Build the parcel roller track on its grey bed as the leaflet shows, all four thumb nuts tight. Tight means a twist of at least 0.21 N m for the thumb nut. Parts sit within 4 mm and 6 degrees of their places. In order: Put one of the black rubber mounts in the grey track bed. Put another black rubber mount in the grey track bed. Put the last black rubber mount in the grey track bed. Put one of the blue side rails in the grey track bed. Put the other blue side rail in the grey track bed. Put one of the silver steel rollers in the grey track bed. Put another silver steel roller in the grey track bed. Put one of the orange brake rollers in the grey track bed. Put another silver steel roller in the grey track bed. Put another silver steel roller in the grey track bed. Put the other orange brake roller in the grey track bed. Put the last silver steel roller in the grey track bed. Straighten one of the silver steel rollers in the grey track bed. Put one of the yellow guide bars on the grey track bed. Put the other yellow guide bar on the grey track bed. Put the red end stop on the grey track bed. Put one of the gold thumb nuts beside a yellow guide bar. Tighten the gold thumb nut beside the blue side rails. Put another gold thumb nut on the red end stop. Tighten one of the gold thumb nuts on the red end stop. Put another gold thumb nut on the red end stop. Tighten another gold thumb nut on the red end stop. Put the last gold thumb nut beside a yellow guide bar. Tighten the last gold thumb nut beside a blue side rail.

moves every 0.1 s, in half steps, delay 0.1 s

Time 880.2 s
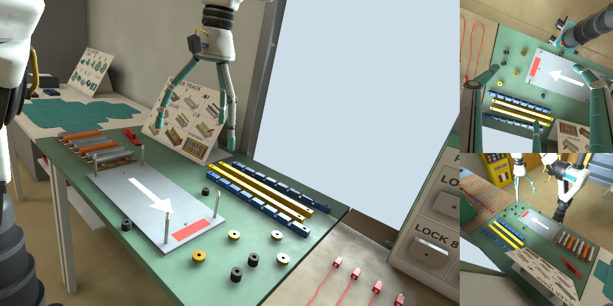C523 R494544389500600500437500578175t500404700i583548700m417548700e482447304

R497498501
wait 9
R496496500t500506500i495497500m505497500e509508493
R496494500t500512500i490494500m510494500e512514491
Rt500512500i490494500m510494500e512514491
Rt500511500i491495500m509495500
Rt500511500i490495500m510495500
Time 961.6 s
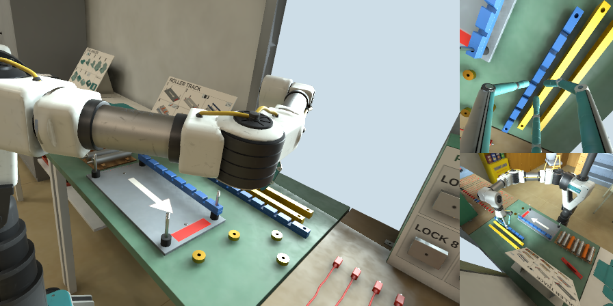C523 R535597429500600500565500576037t500475699i522513699m479512699e512534343

R505542499
R503536499
R497530501
R496528500
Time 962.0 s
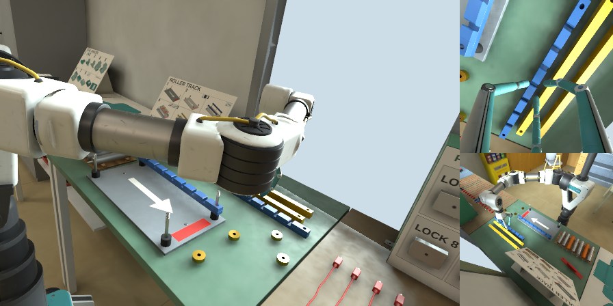C523 R536604429500600500566500575037t500475699i522513699m479512699e512537343

R497526501
R497522501
R498514499
hold
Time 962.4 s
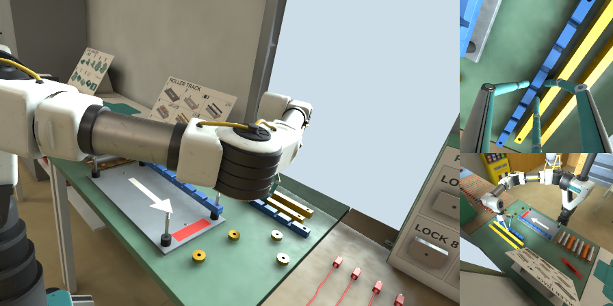C523 R536609429500600500566500575037t500475699i522513699m479512699e512539343

R497500501
Rt500503500i498499500m502499500
Rt500505500i496497500m504498500
hold
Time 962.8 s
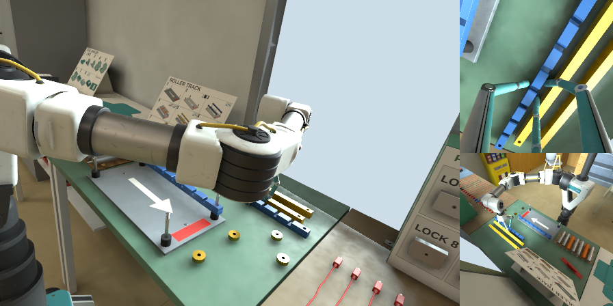C523 R536609429500600500566500575034t500477699i521512699m479512699e512539343

Rt500505500i496497500m504498500
Rt500499500i496498500m504498500
Rt500499500i496498500m504498500
Ri495497500m504497500
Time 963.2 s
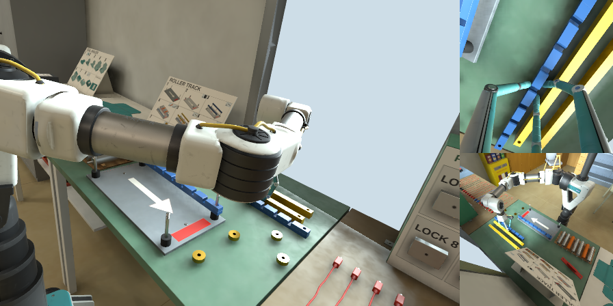C523 R536609429500600500566500575026t500478700i516510700m484510699e512539343

Ri496497500m499500500
Ri495497500
Ri495496500
Ri495496499
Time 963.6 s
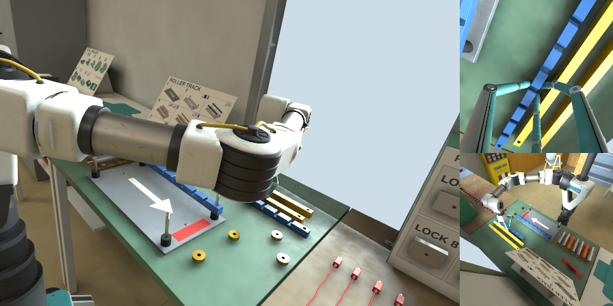C523 R536609429500600500566500575024t500478700i512508700m484509699e512539343

Ri494495499
Ri494495499
hold
Ri494494499
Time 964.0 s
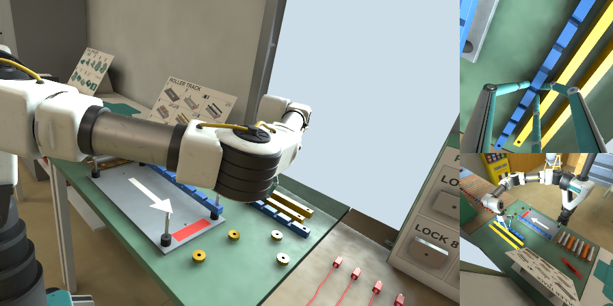C523 R536609429500600500566500575022t500477700i508507701m484509699e512539343

Rt500507498i492493496m507496498
Rt500520494i477484488m522487491
Rt500532487i466477478m535480482
Rt500535485i467474477m531480482
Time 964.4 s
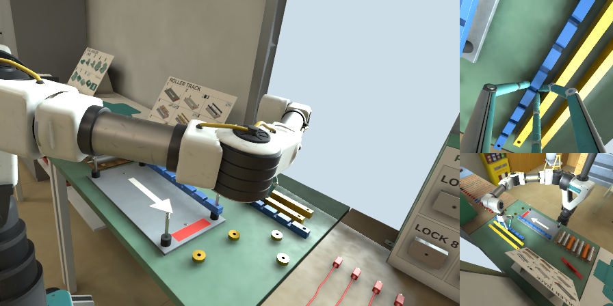C523 R536609429500600500566500575012t500478699i501506699m493506697e512539343

Rt500535486i468474478m528480484
Rt500533487i468472478m531479482
Ri469472478
R497494501i469471478
R497492501
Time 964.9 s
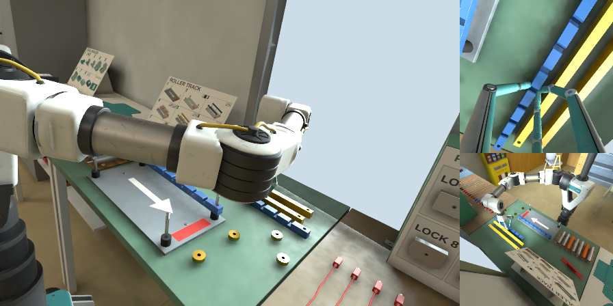C523 R536609429500600500566500575011t500480698i501506698m494507696e512539343

hold
hold
Ri470470478
hold
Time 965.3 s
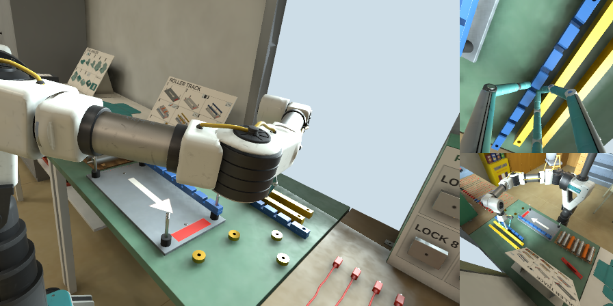C523 R536609429500600500566500575011t500480698i501506698m494506696e512539343

hold
hold
Ri471469478
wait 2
Ri472468478
hold
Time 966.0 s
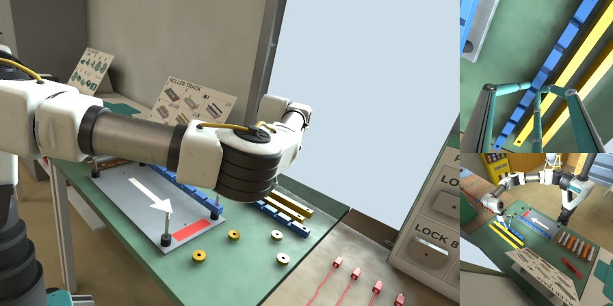C523 R536609429500600500566500575011t500480698i501506698m494506696e512539343

hold
R496468500
R496440500
R497410501i472467478
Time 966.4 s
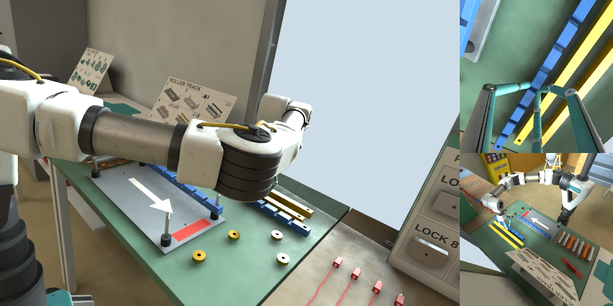C523 R536605429500600500566500575010t500479698i501506698m494506696e512537343

R496398500
R496408500e500458507
R496428500
R498458499
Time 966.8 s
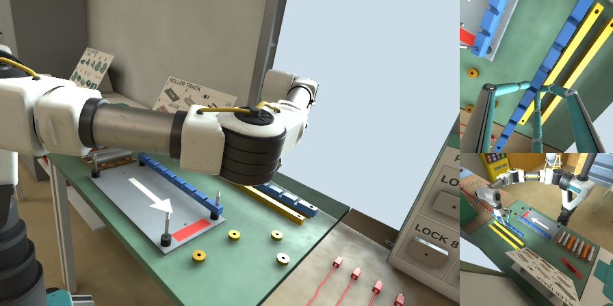C523 R536590429500600501566499575010t500479698i502505699m495506696e512530344

Rt499534486i473467478
hold
R496494500
R496494500
